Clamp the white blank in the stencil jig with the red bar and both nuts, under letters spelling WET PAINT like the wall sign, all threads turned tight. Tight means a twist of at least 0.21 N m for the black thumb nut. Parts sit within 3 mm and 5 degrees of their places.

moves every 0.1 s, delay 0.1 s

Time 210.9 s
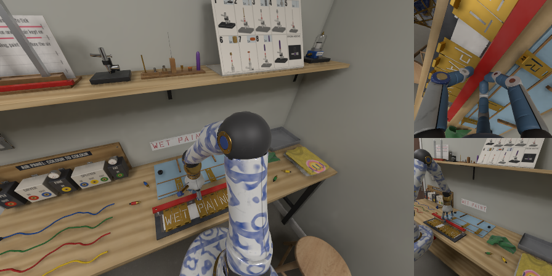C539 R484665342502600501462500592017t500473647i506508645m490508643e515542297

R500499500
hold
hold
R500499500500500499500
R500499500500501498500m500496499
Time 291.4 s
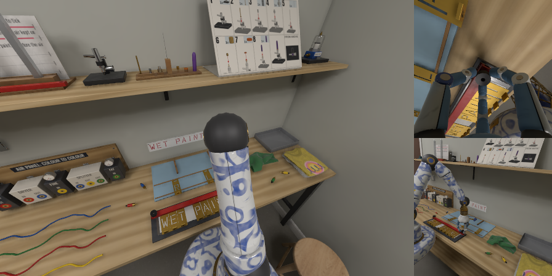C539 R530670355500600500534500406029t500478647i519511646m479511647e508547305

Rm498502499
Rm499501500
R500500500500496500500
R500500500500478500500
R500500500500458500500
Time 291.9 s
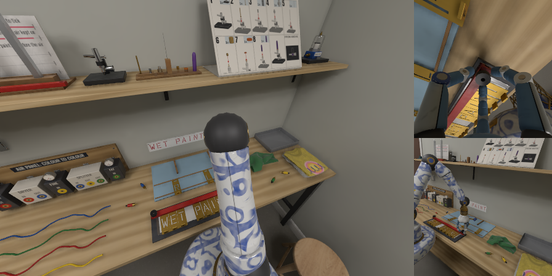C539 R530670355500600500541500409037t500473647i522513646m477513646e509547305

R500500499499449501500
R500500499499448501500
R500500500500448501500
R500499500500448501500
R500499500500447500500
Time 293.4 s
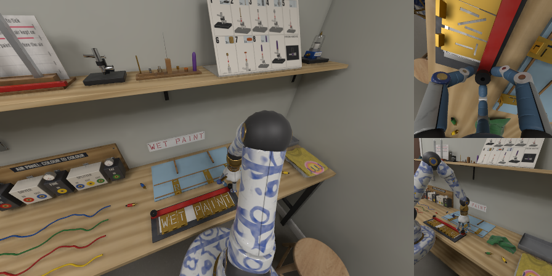C539 R529670355501600500484500599037t500473647i522513646m477513647e528545303

R500500500499448501500
R500500500499448501500
R500500500500448501500
R500500499500447501500
R500500500500447500500
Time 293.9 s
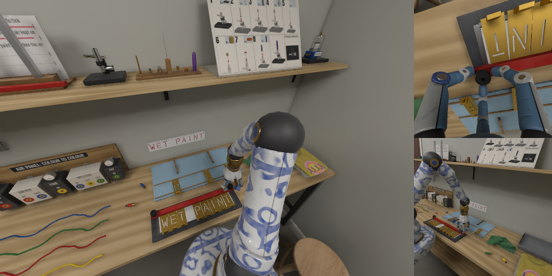C539 R529670355500600500405500531037t500473647i522513646m477513647e534545303

R500500500500448500500
R500500500500448501500
R500499500500448501500
R500500500500448501500
R499500499499448500500
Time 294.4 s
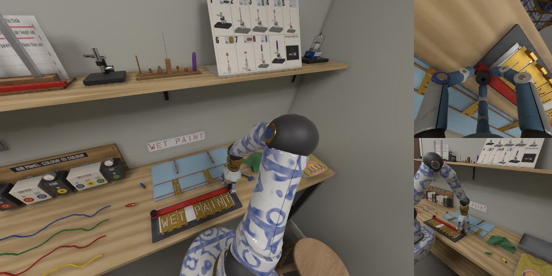C539 R530670356500600500423500436037t500473647i522513646m477513647e541546302

R500500500500448500500t500504500i498499500m502499500
R500500500500447501500t500506500i496498500m504498500
R500500500499451501500m504498500
R500500500500470501500t500506500i496498500m504498500
R500500500t500506500i499499500m504497500
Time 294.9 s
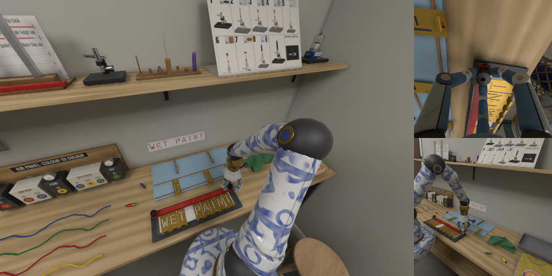C539 R529670355500600500506500400029t500479647i519512646m480511647e549549302

R500500500500499500500t500500499i501500500m504497500
Rt500502499i499499500m501500500
R500500499t500506497i494496497m505497497
Rt500510496i490494495m509495495
R500500500500504500500i491495496
R500499500500522500500
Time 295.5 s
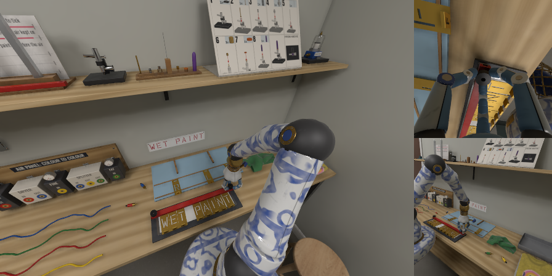C539 R530670355500600500509500400025t500480647i518510646m483510646e550549302

R500499500500542499500t500509497
R500500500500551499500m508494496
R500499500500552499500t500510496i490495496m509493495
R500499500500552499500t500511496i488494495m510492495
R500499500501552499500t500511495i487494494m511491494
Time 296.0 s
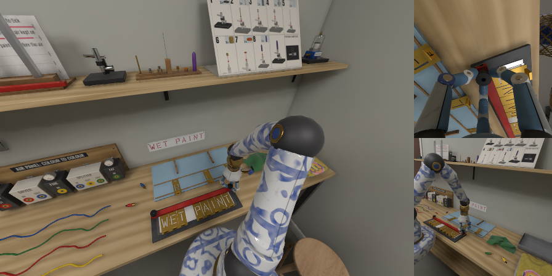C539 R530670356500600500440500420024t500481647i518510646m483511646e543547303

R500499500501553499500
R500499500500553500500
R500499500500552500500
R500499500500552499500
R500499500500552499500
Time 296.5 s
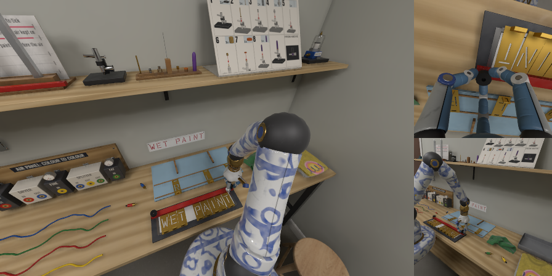C539 R530670355500600500400500497023t500481647i518510646m483511646e536545303

R500499501500552499500
R500499501500552499500
R501499500500552499500i487495494m510491494
R501499500501552499500
R501499501501552499500
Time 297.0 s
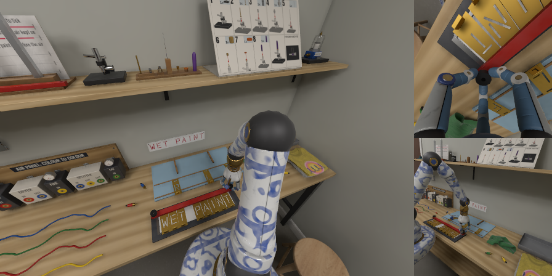C539 R530670355500600499452501588023t500481647i518510646m484510646e529545303

R501499501500552500500
R501499501500553500500
R501499500501553499500
R501499500501552499500
R501499500500552499500i487496495m509491494
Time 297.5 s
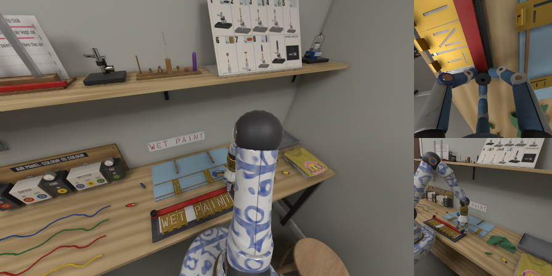C539 R530670355500600500548500588023t500481647i518509646m483510646e523545304

R501499500500552499500e492500501
R501499500500552499500
R502499500500552499500
R501499500500553499500
R501499499500553499500
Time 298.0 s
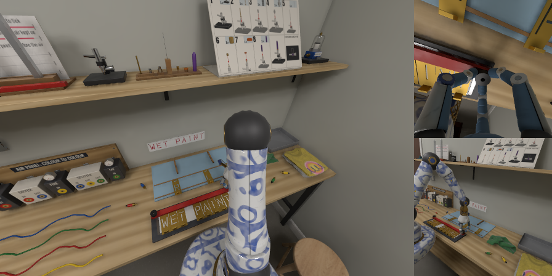C539 R529670355500600500600500507023t500480647i517510646m482509646e518545304

R501499499500552499500
R501499499500552499500
R501498500501552499500i490495495m512492494
R500498500501548499500t500509497i492496497m509494496
R500499500500530500500t500503499i498498499m503498499
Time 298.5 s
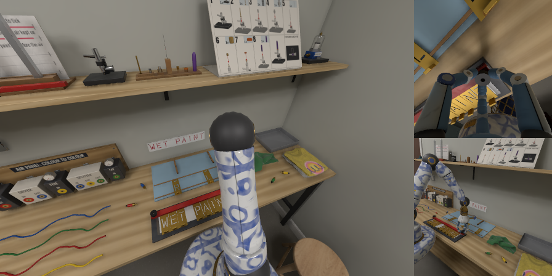C539 R529670355500600500560500420024t500481647i516510646m481509646e511546305

Rt500499500i501500500m500500499
R500499499500502500500t500498500m499500500
Rt500498500i501501500m498500500
R500499500t500498500i502501500m498500500
Rt500495500i504503500m496502500
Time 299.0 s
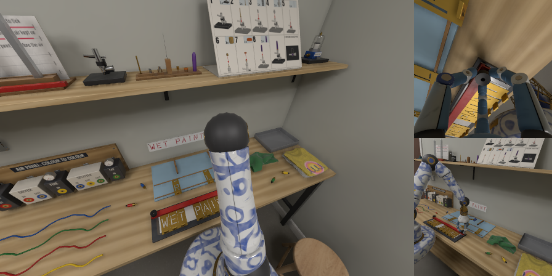C539 R529670355500600500535500407028t500478647i518511647m480510647e509547305

Rm497503500
Rt500497499i503501500m499502500
hold
R500500500500496500500i501500500m500501500
R500500500500477500500
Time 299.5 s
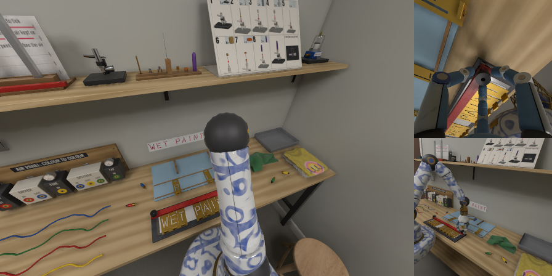C539 R529670355500600500536500407036t500474647i522513647m477512647e509547305

R500500500500458500500
R500500500499449500500
R500500500499448501500
R501500500500448501500
R501499500500447501500
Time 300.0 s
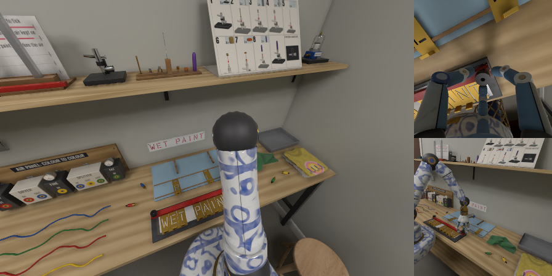C539 R529670355501600500584499446037t500474646i523513647m477513647e514546305

R500499499500447501500
R500500500500448501500
R500500500500448500500
R500500500499448500500
R500500500499448501500
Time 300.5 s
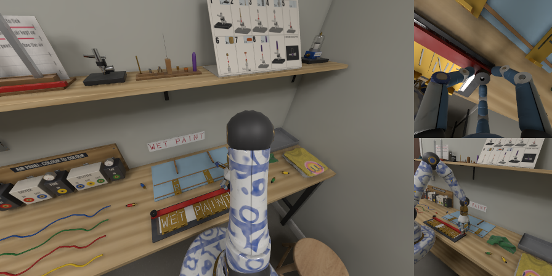C539 R529670355500600500586499551037t500474646i523513647m477513647e520545304

R500500500500448501500
R500500500500448501500
R500500500500447500500
R500500500500447500500
R500500500499448501500
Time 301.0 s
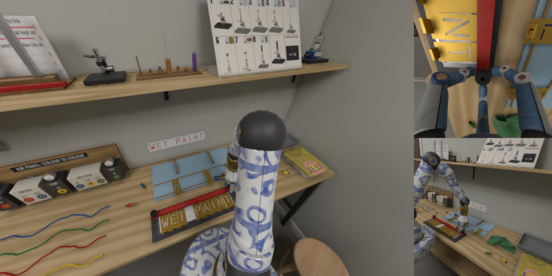C539 R530670355501600500503500600037t500474646i523513647m477513647e526545304

R500500500499448501500
R500500500500448501500
R500500499500448500500e515501498
R500500500500448500500
R500500500499448501500
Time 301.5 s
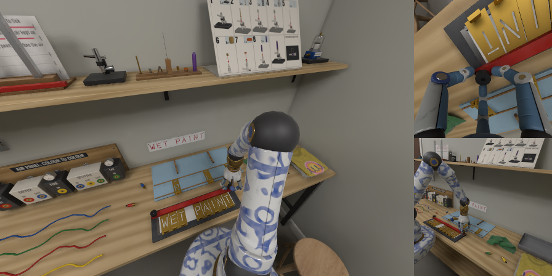C539 R530670355501600500417500556037t500474646i523513647m477513647e533545303

R500500500499448501500
R500500500500447501500
R500499500500447501500
R500500500500448500500
R500500500500448500500
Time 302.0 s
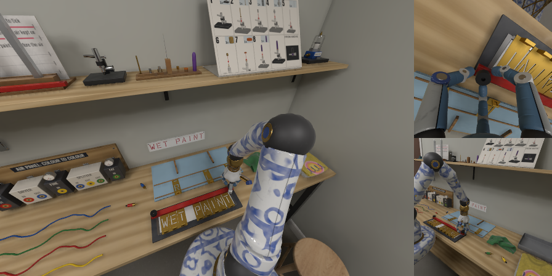C539 R530670355500600500408500460037t500474646i523513647m477513647e540546303

R500500499500448501500
R500500499500448501500t500502500i497499500m503499500
R500500500499448501500t500505500i496497500m504498500
R500500500499451501500i496497500m504497500
R500500500500470500500t500504500i496497500m504497500
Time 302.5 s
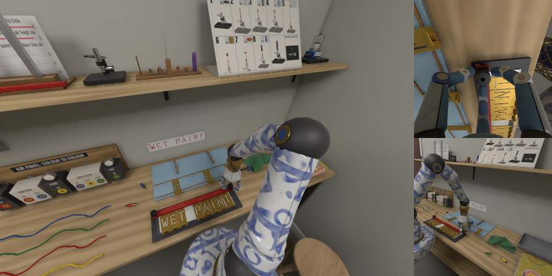C539 R530670355500600500484500401033t500476646i521512647m479512647e548549303

R500500500501490500500t500504500i495498500m504497500
Rt500505500i495498500m501500500
Rt500502499i496498498m503498498
Rt500505498i492495496m509496496
Rt500508495i488492493m514493493
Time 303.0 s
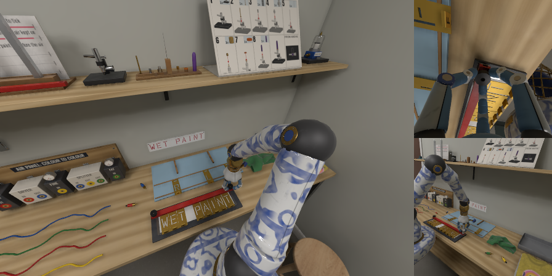C539 R530670355500600500511500401026t500480647i518511647m481510647e551549302

R500500500500504500500t500509496
R500500500500522500500m512493494
R500499500500542500500i488493494
R501499500500551499500
R501499500500552499500
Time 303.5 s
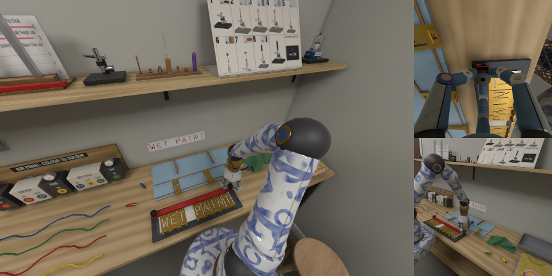C539 R530670355500600500468500405024t500480646i517509646m483510646e548548302

R501499500500552499500
R501499500500552499500
R501499500500552499500
R501499499500553499500
R502499499500553499500m511491495
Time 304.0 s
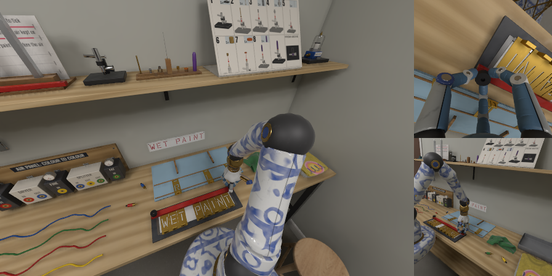C539 R530670355500600500406500465024t500481646i517510646m483511646e539546303

R502499499500552499500
R501499499500552499500
R501499499500552499500
R501499499500552499500
R501499499500553499500
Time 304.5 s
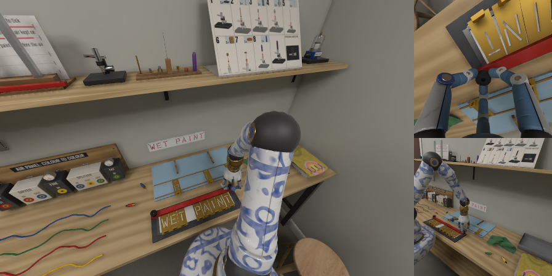C539 R530670355500600500427500568024t500481646i517510647m483511647e532545303

R501499498500553499500
R501499498500552500500
R501499499500552500500
R500499499500552499500m510490493
R500499498500552499500
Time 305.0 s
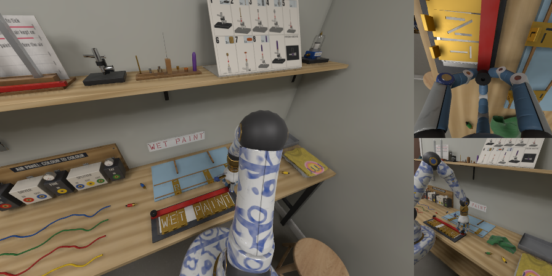C539 R530670355500600500518500598024t500481646i518510647m484511647e526545304

R500499499500552499500
R500499499500552499500
R500499499500552499500
R500499499500553499500
R500499499500553499500m509491495
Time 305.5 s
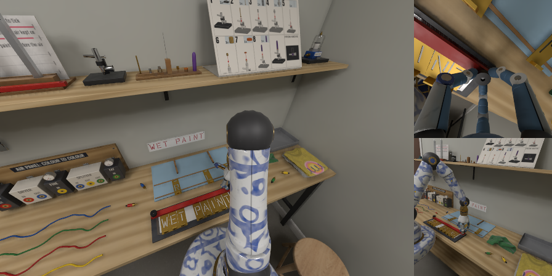C539 R529671355500600500592500538024t500480646i518509647m483510646e520545304

R500499500500552500500e492501500
R500499500501552500500
R500499500500552499500
R500499500500552499500
R500499501500552499500
